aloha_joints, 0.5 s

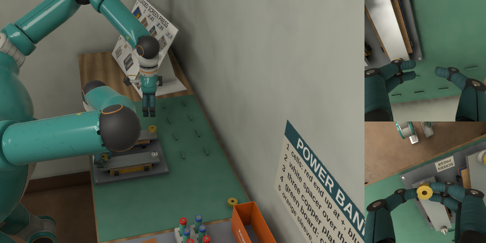R joints 125 53 -91 131 -83 73 -149, 343 -59 872, 0 0 -100, 31 95 0, 18, tips 0 -21 129, 12 17 129, -12 12 131. L joints 142 55 -119 99 -61 63 134, 516 123 904, 0 0 -100, 24 97 -1, 33, tips 0 26 130, 12 -24 130, -12 -24 131. Torso joints 396. Base. Camera 331 -1036 1690, 20 79 -58, 97 -24 1
[2.477, 0.956, -2.069, 1.721, -1.059, 1.107, 2.330, 0.26, 0.000, 0.026, 0.130, 0.012, -0.024, 0.130, -0.012, -0.024, 0.131, 2.184, 0.932, -1.589, 2.288, -1.452, 1.270, -2.606, 0.14, 0.000, -0.021, 0.129, 0.012, 0.017, 0.129, -0.012, 0.012, 0.131, 0.396, 0.000, 0.000, 0.000]

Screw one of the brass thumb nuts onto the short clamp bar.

[2.481, 0.960, -2.068, 1.723, -1.059, 1.109, 2.330, 0.27, 0.000, 0.026, 0.130, 0.012, -0.024, 0.130, -0.012, -0.024, 0.131, 2.241, 0.931, -1.649, 2.295, -1.435, 1.216, -1.441, 0.02, 0.000, -0.017, 0.128, 0.012, 0.013, 0.128, -0.012, 0.009, 0.129, 0.394, 0.000, 0.000, 0.000]
